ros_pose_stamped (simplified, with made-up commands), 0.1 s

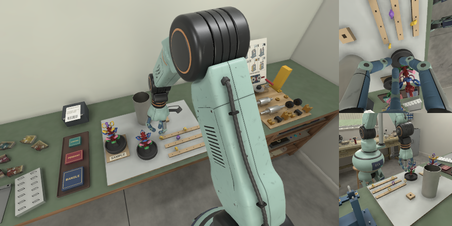R 451 -63 125, -5 11 -99, -52 85 12, 21, tips 0 -18 146, 16 9 147, -16 9 147. Base. Camera 37 164 736, 56 -40 -73, -58 -82 0
pose: {position: {x: 0.4507, y: -0.0633, z: 0.1254}, orientation: {x: 0.271, y: -0.961, z: -0.061, w: 0.007}}
gripper: {position: 0.0206}
thumb: {thumb_x: 0.0000, thumb_y: -0.0179, thumb_z: 0.1462}
index: {index_x: 0.0161, index_y: 0.0094, index_z: 0.1467}
middle: {middle_x: -0.0160, middle_y: 0.0091, middle_z: 0.1465}
base: {forward: 0.0000, left: 0.0000, turn_left: 0.000}

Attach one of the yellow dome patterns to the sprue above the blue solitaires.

pose: {position: {x: 0.4541, y: -0.0754, z: 0.0915}, orientation: {x: 0.346, y: -0.936, z: -0.068, w: 0.001}}
gripper: {position: 0.0213}
index: {index_x: 0.0164, index_y: 0.0095, index_z: 0.1468}
middle: {middle_x: -0.0158, middle_y: 0.0092, middle_z: 0.1465}
